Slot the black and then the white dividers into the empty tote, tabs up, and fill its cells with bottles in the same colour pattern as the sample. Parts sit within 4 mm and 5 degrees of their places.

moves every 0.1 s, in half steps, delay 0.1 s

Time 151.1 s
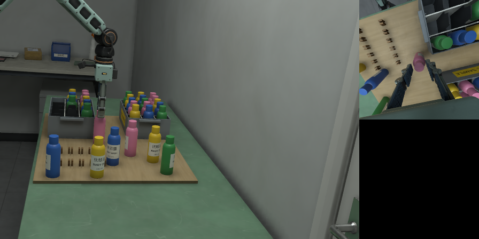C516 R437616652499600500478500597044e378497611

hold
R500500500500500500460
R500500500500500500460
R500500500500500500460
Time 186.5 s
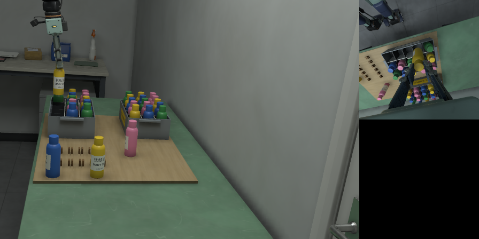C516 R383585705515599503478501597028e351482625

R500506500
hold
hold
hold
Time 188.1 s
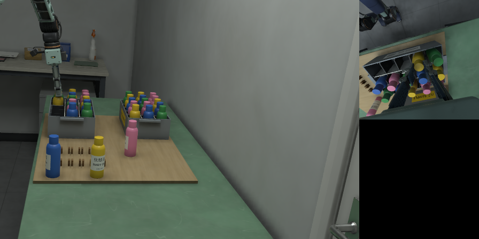C516 R383615705515599503478501597028e363491635

hold
hold
R500500500
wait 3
R500500500500500500510
R500502500
hold
hold
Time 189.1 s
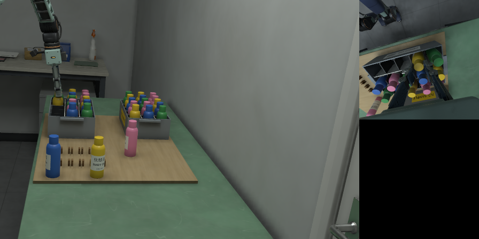C516 R383615705515599503478501597031e363491635

hold
R500498500
R500492500
R500478500
R506464494
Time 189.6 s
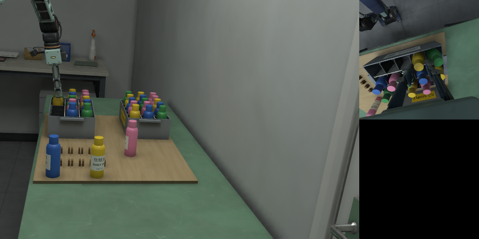C516 R383615705515599503477501597038e363491635

R519448481
R535442462501500502506
R550454441499500503500
R559474428
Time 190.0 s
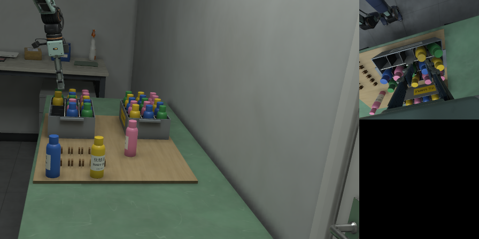C516 R387604701515599504477500597040e358486627

R562484422498500504500e495488447
R558488419e499492449
R557492413499500503500
R551496412499500503500
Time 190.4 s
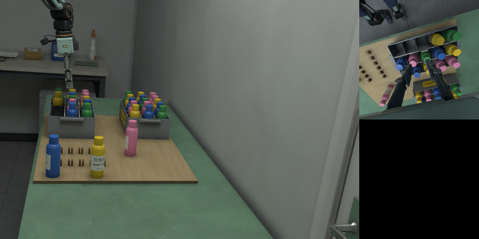C516 R400599684512599503477500597045e356483616

R548498411498500504500
R546500408498500504500
R542500405498500504500
R535500405
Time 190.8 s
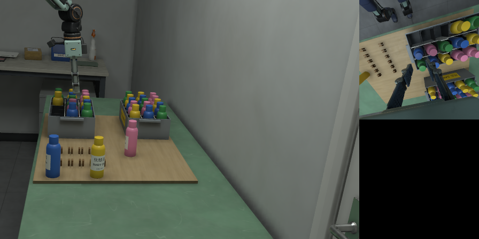C516 R411599664509600503477499597045e354482607

R530502401498500504500e488498462
R526502401e491500463
R523502401499500503500
R518502400498500504500
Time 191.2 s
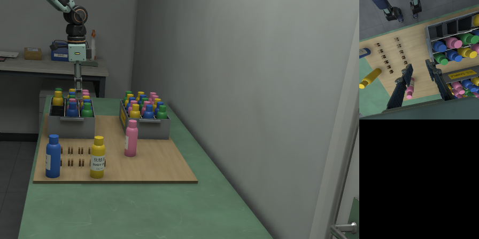C516 R417599642507600503477499597045e351481599

R513502400
R510502399498500504500
R505502398
R502502397498500504500e487502468
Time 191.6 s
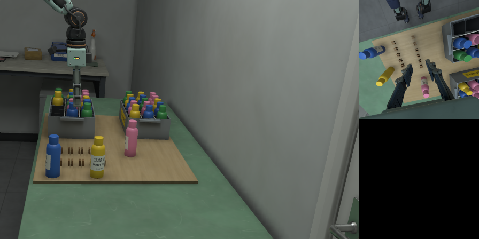C516 R420599620504600502477499597045e349481592

R497504396e488504465
R495506397499500503500
R491506398498500504500
R488506401
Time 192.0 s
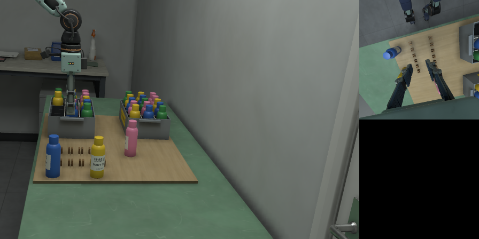C516 R420600597502600502476498597045e346482585

R485508403498500504500
R483512412
R487516430
R490518454498500501500
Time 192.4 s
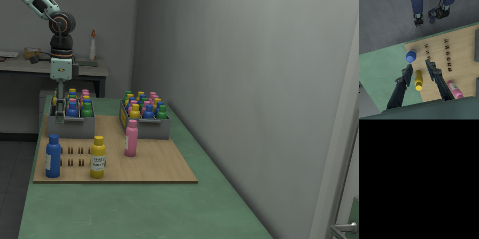C516 R416602576500600502476498597045e344483579

R495520480
R500518496
R501512502
hold
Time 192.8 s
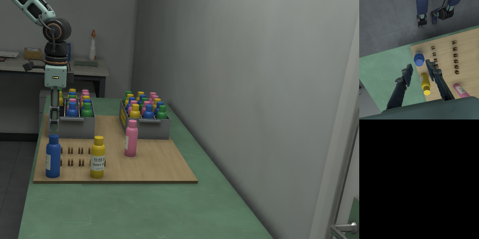C516 R415607570499600502476498597045e345485575

hold
R500500500
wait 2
R500512500500502500500e504506488
R502526499
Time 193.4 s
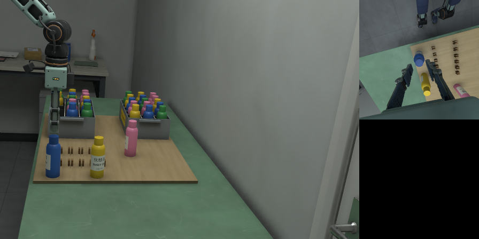C516 R415607570499600501476499597045e345485575

R502534499
R501534502
R500528500
R500520500
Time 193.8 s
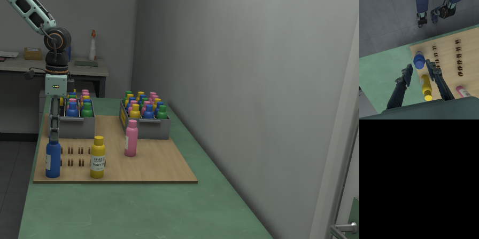C516 R415614570499600501477499597044e348487572

R500512500
hold
hold
R500500500500500500460
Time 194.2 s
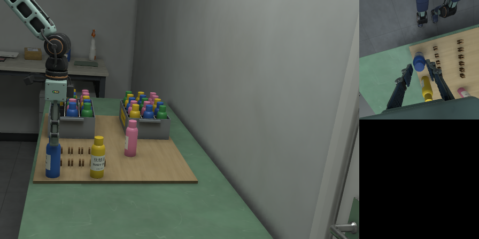C516 R415617570499600501477499597045e350488571

R500500500500500500460
R500500500500500500460
R500500500500500500463
hold
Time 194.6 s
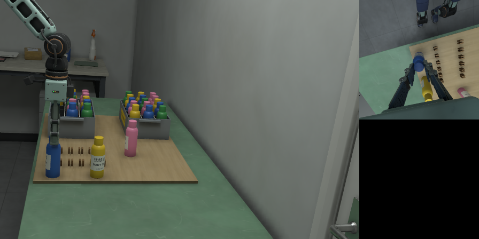C516 R415617570499600501477499597029e350488571

hold
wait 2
R500482500
R499460503
R503434512
